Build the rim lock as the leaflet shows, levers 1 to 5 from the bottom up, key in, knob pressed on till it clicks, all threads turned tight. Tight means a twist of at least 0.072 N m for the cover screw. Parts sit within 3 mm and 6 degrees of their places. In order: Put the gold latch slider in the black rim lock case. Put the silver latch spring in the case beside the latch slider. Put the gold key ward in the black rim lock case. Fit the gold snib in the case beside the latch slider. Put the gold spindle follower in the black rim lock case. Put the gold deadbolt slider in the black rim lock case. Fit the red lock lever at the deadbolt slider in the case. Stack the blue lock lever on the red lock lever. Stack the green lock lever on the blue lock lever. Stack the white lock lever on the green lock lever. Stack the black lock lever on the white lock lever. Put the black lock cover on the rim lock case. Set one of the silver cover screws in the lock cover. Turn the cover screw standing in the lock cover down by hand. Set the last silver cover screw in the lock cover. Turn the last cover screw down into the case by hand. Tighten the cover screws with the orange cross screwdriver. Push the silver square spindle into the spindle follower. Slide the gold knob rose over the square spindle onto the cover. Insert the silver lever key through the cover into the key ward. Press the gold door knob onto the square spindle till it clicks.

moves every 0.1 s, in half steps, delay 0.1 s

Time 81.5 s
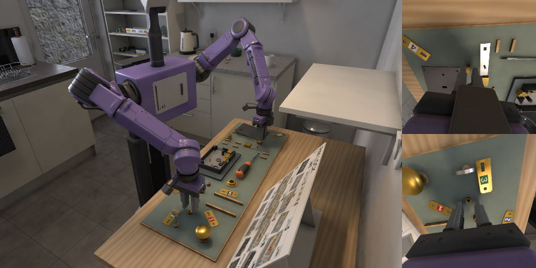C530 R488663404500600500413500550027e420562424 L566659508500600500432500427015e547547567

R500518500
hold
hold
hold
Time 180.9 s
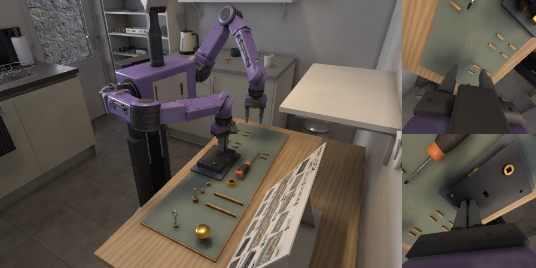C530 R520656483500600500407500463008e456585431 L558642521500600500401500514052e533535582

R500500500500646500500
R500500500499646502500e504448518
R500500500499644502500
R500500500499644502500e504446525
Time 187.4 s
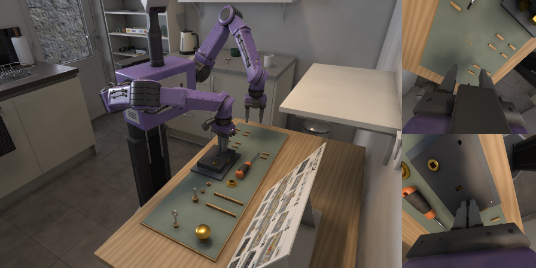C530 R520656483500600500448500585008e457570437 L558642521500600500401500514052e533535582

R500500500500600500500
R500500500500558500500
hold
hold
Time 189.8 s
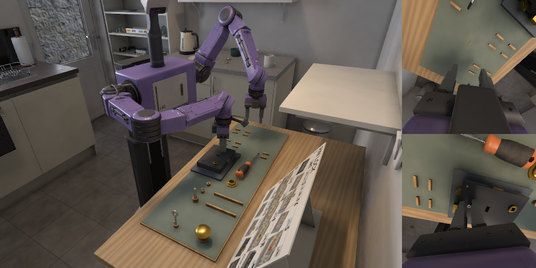C530 R520656483500600500510500401015e455598429 L558642521500600500401500514052e533535582

R500500500500356500500
R500500500500356500500e499554506
R500502500500354500500
R500502500500362500500
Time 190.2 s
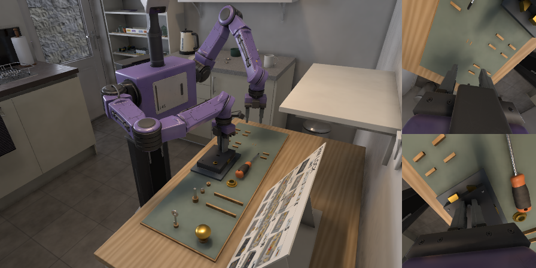C530 R520656483500600500578500438015e455606430 L558642521500600500401500514052e533535582

R500500500500398500500
hold
hold
R500500500500492500485
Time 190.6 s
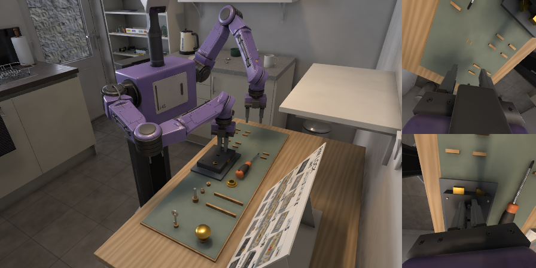C530 R520656483500600500597500477015e455609431 L558642521500600500401500514052e533535582

hold
hold
hold
R500500500500508500500e497504498
R500500500500544500500e497494496
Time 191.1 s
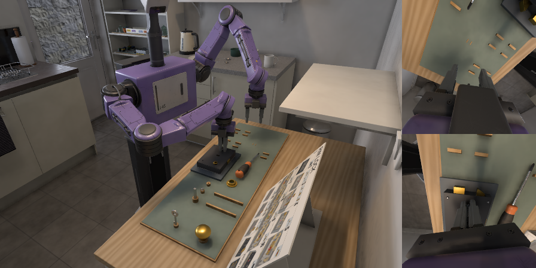C530 R520656483500600500598500478008e455609431 L558642521500600500401500514052e533535582

R500500500500588500500
R500500500500620500500e499466493
R500500500500636500500
R498500499500642500500e499452493
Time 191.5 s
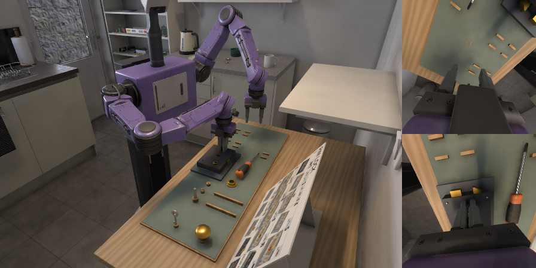C530 R520656483500600500578500437008e455605430 L558642521500600500401500514052e533535582

R498500499500644500500e502450497
R498500499500646500500e503456499
R498500499500646500500
R498500499500646500500e502452501
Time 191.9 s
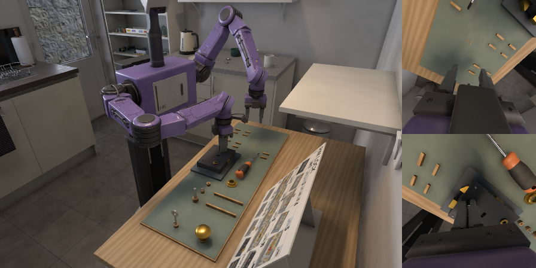C530 R520656483500600500510500401008e455598429 L558642521500600500401500514052e533535582

R500500500499646502500
R500500500499646502500e505448507
R500500500499644502500
R500500500500644500500e502452508
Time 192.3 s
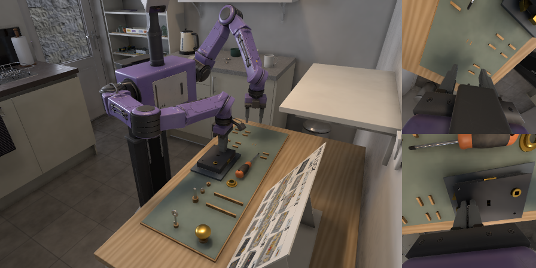C530 R520656483500600500436500423008e456589430 L558642521500600500401500514052e533535582

R500500500500644500500
R500500500500646500500e504450514
R500500500500646500500
R500500500500646500500e504450518
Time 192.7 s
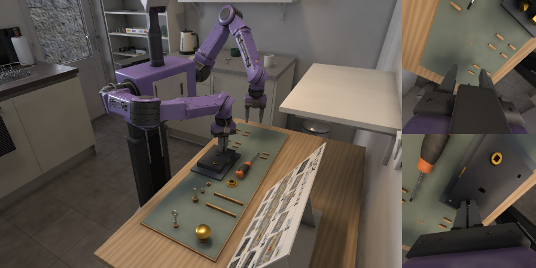C530 R520656483500600500400500492008e456581432 L558642521500600500401500514052e533535582

R500500500500646500500
R500500500500646500500e503450523
R500500500500646500500
R500500500500646500500e503450527
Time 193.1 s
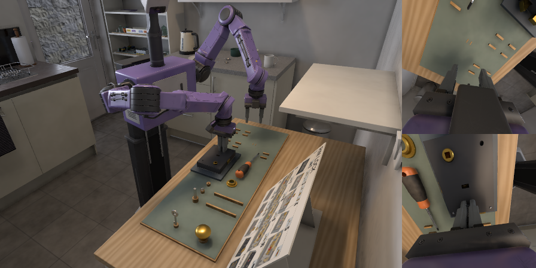C530 R520656483500600500425500566008e457572435 L558642521500600500401500514052e533535582

R500500500500638500500
R500500500500600500500
R500500500500558500500
hold
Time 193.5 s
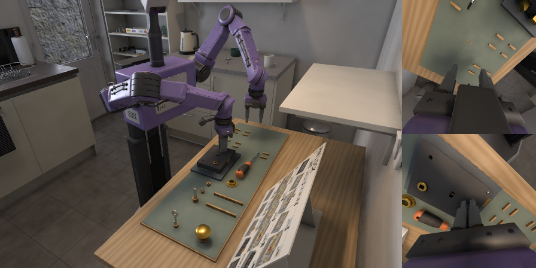C530 R520656483500600500483500599008e457566440 L558642521500600500401500514052e533535582

hold
hold
hold
R500500500500456500510e499520486
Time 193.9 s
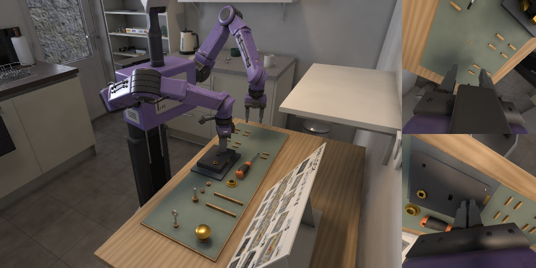C530 R520656483500600500490500599008e457565440 L558642521500600500401500514052e533535582

R500500500500412500507
R500500500500376500500e497552469
R501500498500362500500
R501500498500356500500e494560469
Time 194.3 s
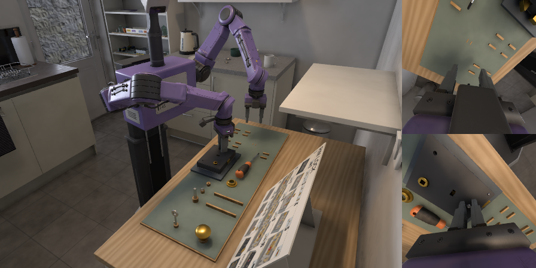C530 R520656483500600500447500585015e457572436 L558642521500600500401500514052e533535582

R500500500500356500500
R500502500500354500500e497558477
R500500500500354500500
R500500500500354500500e497552485
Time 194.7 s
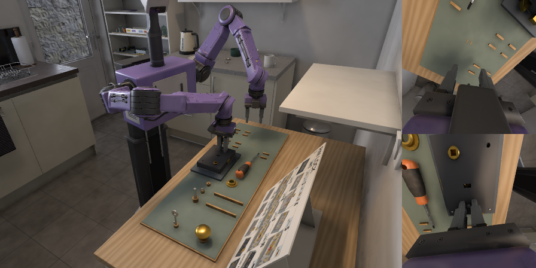C530 R520656483500600500402500522015e456580432 L558642521500600500401500514052e533535582

R500500500500356500500
R500502500500356500500e494556485
R500500500501356498500
R500500500501354498500e498558492
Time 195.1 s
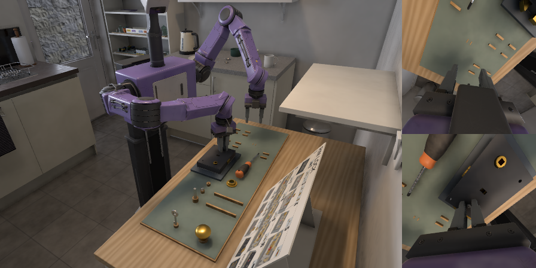C530 R520656483499600500416500446015e456589430 L558642521500600500401500514052e533535582

R500500500500354500500
R500500500500354500500e498552499
R500500500500356500500
R500502500500356500500e495550497
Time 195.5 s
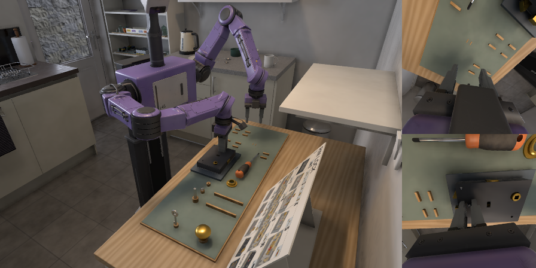C530 R520656483500600500481500402015e456597429 L558642521500600500401500514052e533535582

R498500499500356500500
R498500499500354500500e496552503
R500500500500354500500
R500502500500354500500e495552504
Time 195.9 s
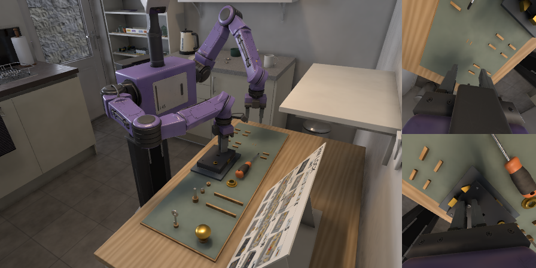C530 R520656483500600500556500417015e455604430 L558642521500600500401500514052e533535582

R500502500500362500500
R500500500500400500500
R500500500500442500500
hold
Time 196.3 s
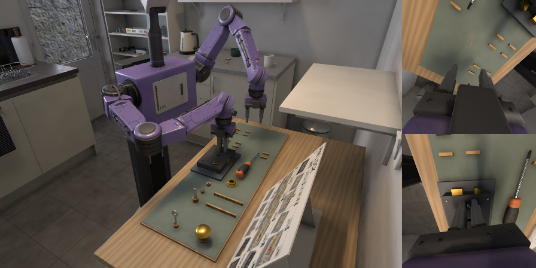C530 R520656483500600500596500472015e455609430 L558642521500600500401500514052e533535582

R500500500500492500485
hold
hold
hold
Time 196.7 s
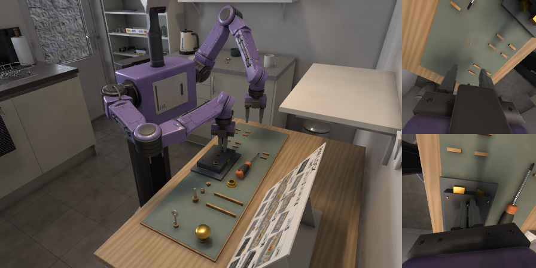C530 R520656483500600500598500478008e455610431 L558642521500600500401500514052e533535582

R500500500500508500500
R500500500500544500500e497492496
R500500500500588500500
R500500500500620500500e499464493
R500500500500636500500e499458493
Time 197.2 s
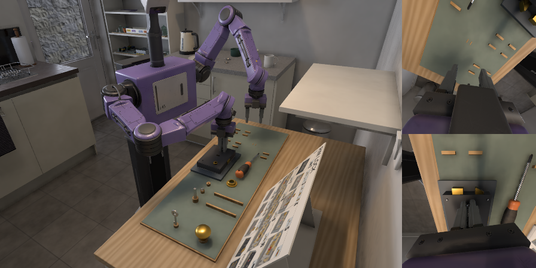C530 R520656483500600500588500452008e455606430 L558642521500600500401500514052e533535582

R500500500500642500500
R500500500500644500500e500454496
R500500500500646500500
R500500500500646500500e501458498
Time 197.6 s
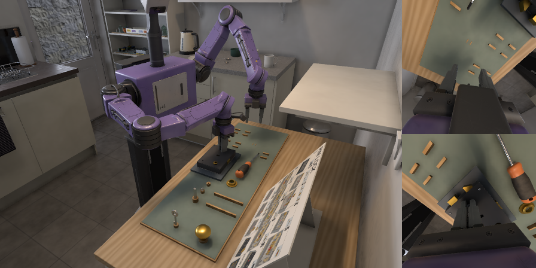C530 R520656483500600500530500405008e455599429 L558642521500600500401500514052e533535582

R500500500500646500500
R500500500500646500500e504454505
R500500500500646500500
R500500500500646500500e502454505
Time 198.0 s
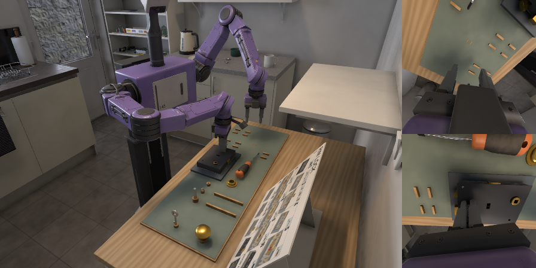C530 R520656483500600500452500412008e455592430 L558642521500600500401500514052e533535582

R500500500500644500500
R500500500500644500500
R500502500500644500500e504448514
R500502500499646502500
